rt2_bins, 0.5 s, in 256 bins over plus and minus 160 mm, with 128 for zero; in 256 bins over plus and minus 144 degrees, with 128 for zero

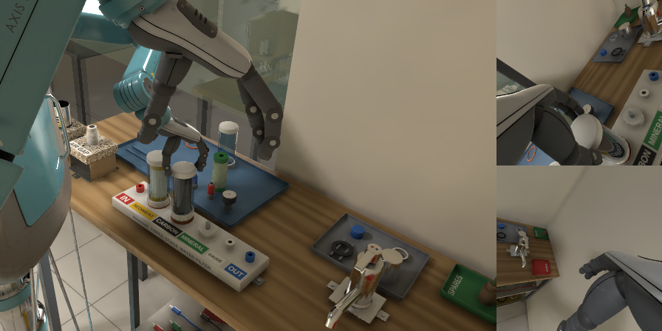R 418 -302 544, 0 0 -100, 100 -1 0, 96, tips 15 -12 123, 21 106 124, 4 106 125. L 364 198 177, 0 -2 -100, -88 -48 0, 61, tips 16 -9 125, 24 -84 126, 7 -85 126. Base. Camera 425 -706 771, 8 84 -53, 99 -3 10

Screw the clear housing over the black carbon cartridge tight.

0 128 128 128 128 128 128 0 128 128 128 128 128 128 128 128 128 128 128 128 128 128 132 95 128 128 128 128 128 128 128 128 128 128 128 128
